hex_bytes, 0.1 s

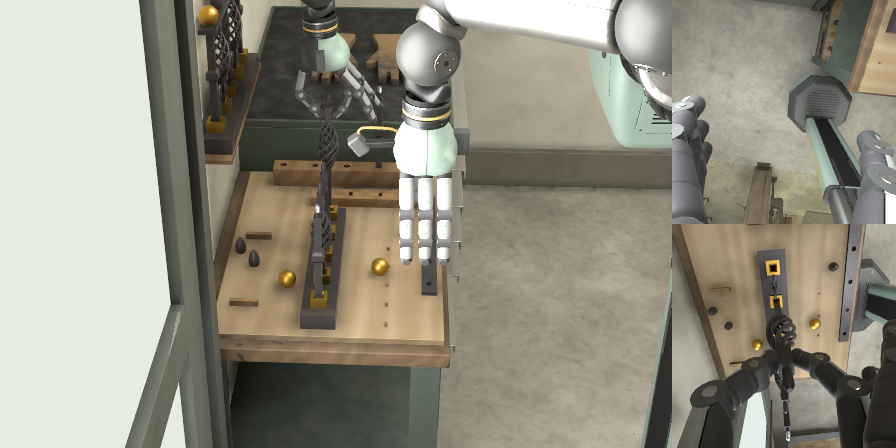R -22 863 1785, 6 100 -1, 100 -6 -6, 5, tips 0 -11 144, 23 87 141, 0 12 147, -23 79 145. L 106 757 1238, 0 100 0, 3 0 100, 126, tips 0 76 145, 23 -74 147, 0 -74 147, -23 -74 147. Base. Camera 2025, 0 52 85, 100 1 0

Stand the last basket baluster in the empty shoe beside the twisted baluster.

8047ED86C800800800FFF800800800800800800800800800800800800800800800800800800000800800800800800800800800800800800800800800800
